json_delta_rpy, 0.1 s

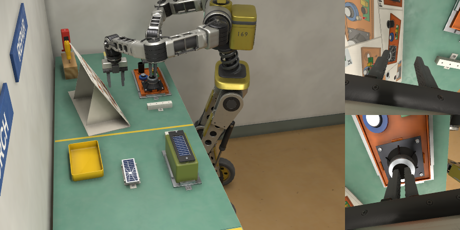R 357 25 91, 2 0 -100, -94 -33 -2, 10. L 500 220 131, -1 0 -100, -95 -31 1, 50. Base. Camera 63 1925 1090, 8 -83 -54, -99 -11 1

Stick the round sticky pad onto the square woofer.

{"right": {"position": {"x": 0.6, "y": 0.3, "z": -2.9}, "rotation": {"roll": -0.2, "pitch": 0.3, "yaw": 0.1}}}
